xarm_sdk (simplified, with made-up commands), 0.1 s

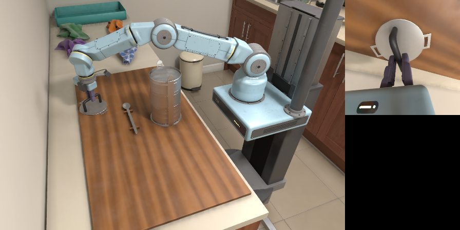R 745 -156 904, 0 0 -100, -57 82 0, 14. Base. Camera 730 831 1544, -27 -74 -62, -94 34 0
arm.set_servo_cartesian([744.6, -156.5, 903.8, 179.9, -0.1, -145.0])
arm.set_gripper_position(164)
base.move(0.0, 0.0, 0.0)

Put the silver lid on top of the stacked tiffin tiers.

arm.set_servo_cartesian([744.5, -156.5, 903.9, 180.0, -0.1, -144.9])
arm.set_gripper_position(0)
base.move(0.0, 0.1, 0.0)
